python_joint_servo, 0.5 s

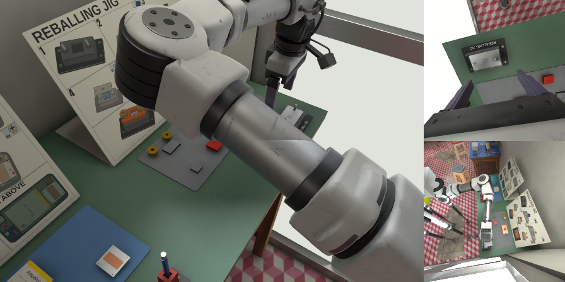R joints 2 105 95 104 -103 -81 -100, 529 -404 88, 0 0 -100, 8 100 0, 96. Torso joints 605. Base. Camera 397 197 546, 31 -62 -72, -88 -48 3
arm.servo_j([0.038, 1.830, 1.658, 1.820, -1.799, -1.422, -1.754])
arm.gripper.move(0.096)
torso.move(0.605)
base.move(0.000, 0.000, 0.000)

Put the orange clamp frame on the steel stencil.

arm.servo_j([-0.112, 1.798, 1.668, 1.642, -1.791, -1.453, -1.443])
